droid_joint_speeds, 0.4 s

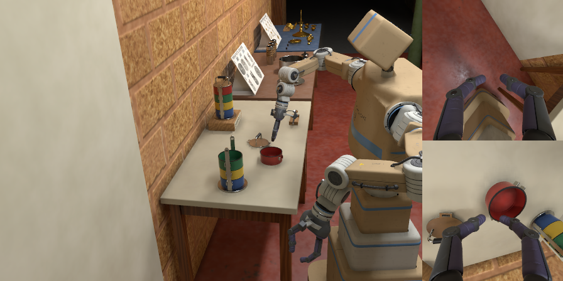R joints 91 76 -99 111 -60 -2 46, 382 -400 836, 27 22 -94, 19 94 27, 25, tips 0 -21 146, 0 21 147. L joints 113 78 -121 123 -61 -21 -95, 385 436 861, 43 4 -90, 64 -71 27, 25, tips 0 21 145, 0 -20 146. Torso joints 454. Base. Camera 527 1396 1722, 8 -89 -44, -100 -4 -9

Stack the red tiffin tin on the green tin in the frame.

[-0.08, -0.03, -0.03, -0.04, 0.10, -0.04, -0.03, 0.80, 0.000, 0.000, 0.000, 0.000, 0.000, 0.000, 0.00, 0.00, 0.00, 0.00, 0.00, 0.00, 0.00, 0.80, 0.000, 0.000, 0.000, 0.000, 0.000, 0.000, 0.000, 0.000, 0.000, 0.000]
